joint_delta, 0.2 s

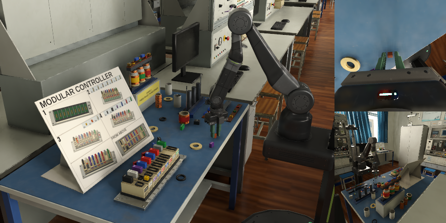R joints -17 47 112 0 21 51, 424 43 21, 0 0 -100, -56 -83 0, 24. Torso joints 488. Base. Camera -96 1613 886, 41 -81 -41, -89 -45 -1

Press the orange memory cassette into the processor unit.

R502499501505497494476 B500500500
